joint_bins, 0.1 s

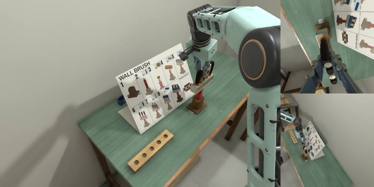R joints 31 23 -7 84 -14 60 58, 451 -401 250, 1 -34 -94, 100 1 1, 20. Torso joints 276. Base. Camera 139 224 751, 56 -47 -69, -68 -73 -5

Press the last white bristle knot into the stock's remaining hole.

128 128 128 127 128 128 128 59 128 128 128 128
